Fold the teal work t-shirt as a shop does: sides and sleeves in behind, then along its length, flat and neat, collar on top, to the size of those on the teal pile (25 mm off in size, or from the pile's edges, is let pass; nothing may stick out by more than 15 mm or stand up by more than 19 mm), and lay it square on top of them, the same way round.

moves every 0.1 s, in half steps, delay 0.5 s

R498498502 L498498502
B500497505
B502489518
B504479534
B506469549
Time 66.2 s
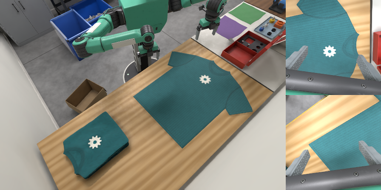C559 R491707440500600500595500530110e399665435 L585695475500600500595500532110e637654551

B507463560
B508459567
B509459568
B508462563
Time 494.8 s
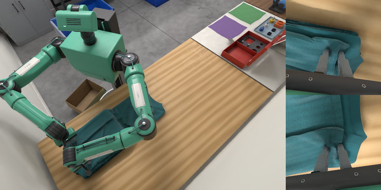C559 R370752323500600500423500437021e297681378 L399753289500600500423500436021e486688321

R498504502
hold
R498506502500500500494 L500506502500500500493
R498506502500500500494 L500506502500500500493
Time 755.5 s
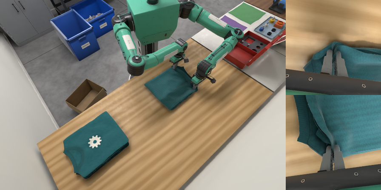C559 R540759465489599492423486438004e472688416 L574768422490599493423488437006e642713494

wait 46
L498498500
hold
L496494500498500500490
L496484502
L498476502498500500500
L498474502
L496474502
L496476500498500500500
L496480500
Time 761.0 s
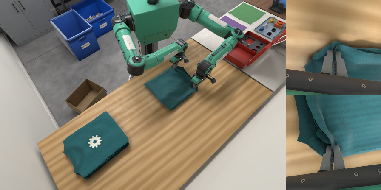C559 R540759465489599492423486438004e472688416 L574767422490599493423488437005e642713494

L498486500
hold
hold
L498498502
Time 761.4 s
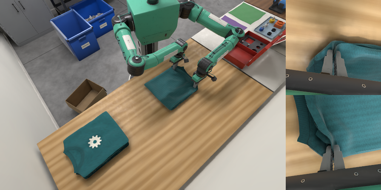C559 R540759465489599492423486438004e472688416 L574762422490599492423487437005e643711493

hold
hold
hold
R496492500498500502500 L498492500500502502500
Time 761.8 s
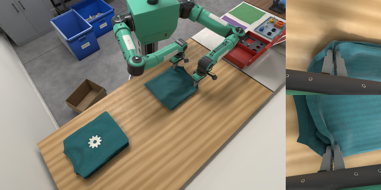C559 R540759465489599492423486438004e472688416 L573759422490599491423487437005e643710493

R494484500 L496484500498502502500
R494476500498498502500 L496476498498500504500
R492470498498498504500 L492470496498500504500
R488464495496500504500 L490464493496500506500
R486462493496500504500 L488462491496500506500
R484460493496500504500 L486462491496500504500
R484460491496500504500 L482462491498500504500
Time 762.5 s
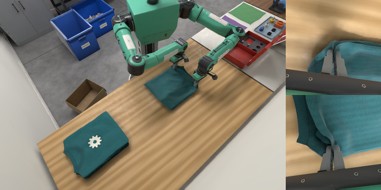C559 R539757464488599491423485438004e472687416 L573758422489599491423486438005e643710493

R483464489 L483462489
R483466487502500500500 L481464487500500498500
R479466487502500498500 L477466487
R477468485502500498500 L477468485500500498500
